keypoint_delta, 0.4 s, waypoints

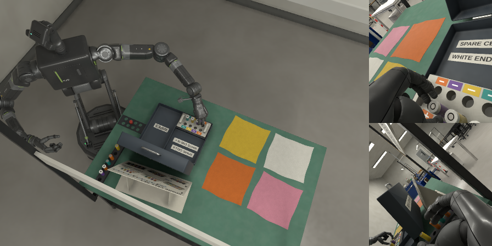R -741 1574 673, 92 0 39, 39 0 -92, 36, tips 15 21 124, 24 72 125, 6 72 125, -10 40 66, -21 39 60. L 68 1687 857, -3 100 -5, -44 3 90, 28, tips 15 -25 125, 24 -69 126, 6 -68 125, -10 -41 66, -21 -39 59. Base. Camera 2564, -1 90 45, 100 1 0

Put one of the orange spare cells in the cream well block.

R500500500502500496498500504t500500500i500500500m500500500r500500500l500500500 L498489501495501508504500491t500505500i500495500m500495500r500501501l500500500 B500500500
